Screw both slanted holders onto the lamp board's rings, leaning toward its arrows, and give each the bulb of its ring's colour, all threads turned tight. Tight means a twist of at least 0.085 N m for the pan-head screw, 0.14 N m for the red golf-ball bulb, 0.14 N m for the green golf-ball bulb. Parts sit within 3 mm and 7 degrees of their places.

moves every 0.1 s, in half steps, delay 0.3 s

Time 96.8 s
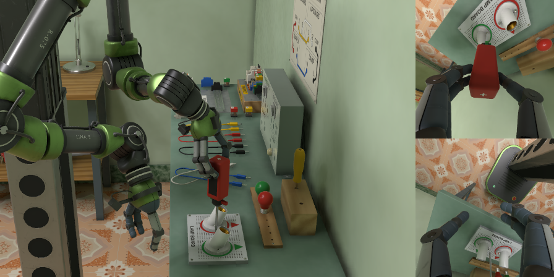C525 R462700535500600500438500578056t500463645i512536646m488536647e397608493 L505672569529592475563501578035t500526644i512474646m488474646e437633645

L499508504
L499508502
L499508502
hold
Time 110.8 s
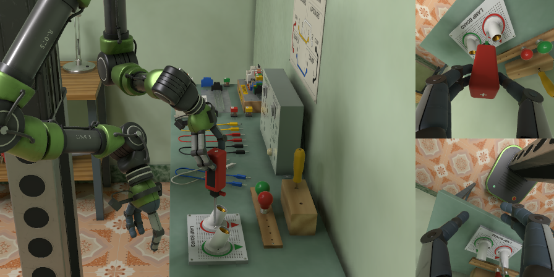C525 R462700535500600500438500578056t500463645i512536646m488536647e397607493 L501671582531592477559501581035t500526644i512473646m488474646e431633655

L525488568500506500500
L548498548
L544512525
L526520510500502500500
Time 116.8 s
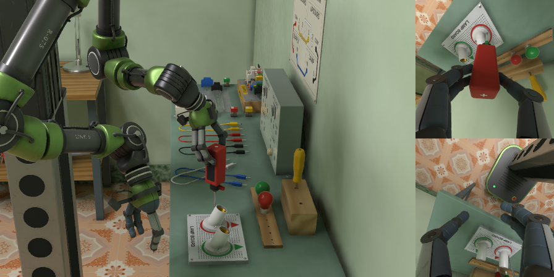C525 R462700535500600500438500578056t500463645i512536646m488536647e397608493 L503675595531592475562500578035t500527645i512474646m488474646e423631663

L499508502
hold
L499510502
hold
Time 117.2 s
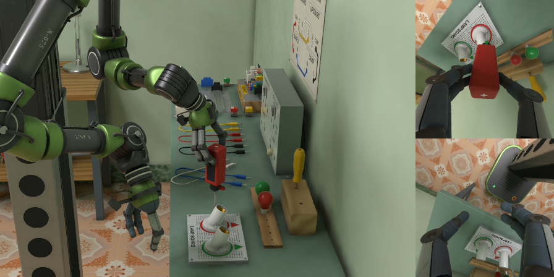C525 R461700535500600500438500578056t500463645i512536646m488536647e397608493 L503675595531592475562501579035t500526645i512473646m488474646e424631663

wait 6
L497506501501500503500
L497500501501496503500
L497494501499496502500
L499486502500496500500
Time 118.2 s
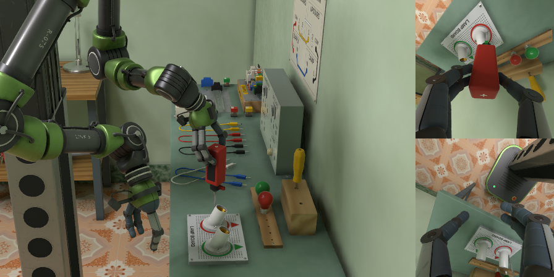C525 R461700535500600500438500578056t500463645i512536646m488536647e397608493 L503675595531592475561501579035t500526645i512473646m488474646e424631663

L499470502500496500500
L500450500498494499500
L503424499498488499500
L510410497500484500500
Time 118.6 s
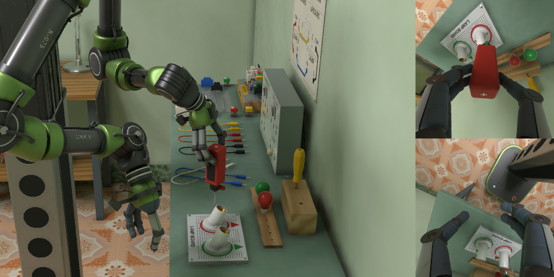C525 R462700535500600500438500578056t500463645i512536646m488536647e397608493 L503675595531592477558501581036t500527645i512474646m488474646e425632662

L529400496500476500500
L555404497500468500500
L584430498500466500500
L608460499500468500500
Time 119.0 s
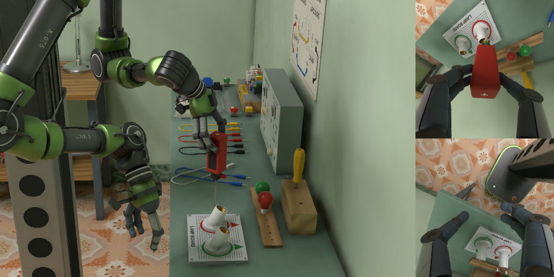C525 R462700535500600500438500578056t500463645i512536646m488536647e397607493 L504662595533592479552501585036t500527645i512474646m488474646e428633657

L622484500500470500500
L626494501500470500500
L626500501500470500500
L626504501500470500500
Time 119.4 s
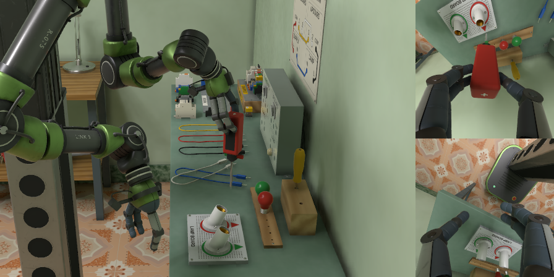C525 R462700535500600500438500578056t500463645i512536646m488536647e397608493 L519651594536592486535501594036t500527645i512474646m488474646e441632642

L625512503501472498500
L621518504501472498500
L608522503501474498500
L591524503498478499500
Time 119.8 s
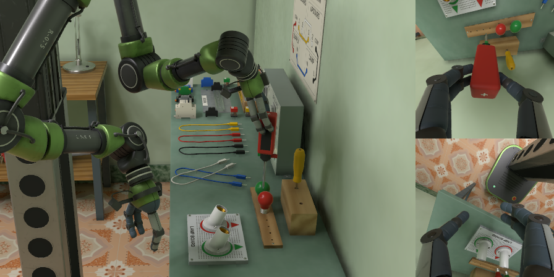C525 R462700535500600500438500578056t500463645i512536646m488536647e397607493 L542651594537592493517501599036t500527645i512474646m488474646e457628631

L559528503498484499500
L529528503499490497500
L506520502
hold
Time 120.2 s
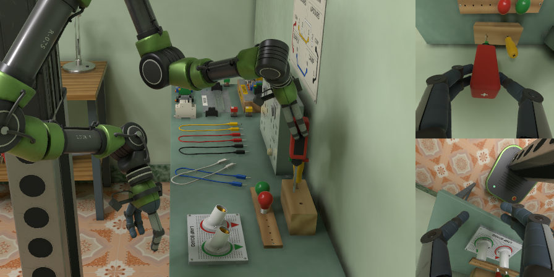C525 R462700535500600500438500578056t500463645i512536646m488536647e397607493 L561656595538592498502501600035t500527645i512474646m488474646e470622625

L496500500500500500500
hold
hold
L498504499502500501500
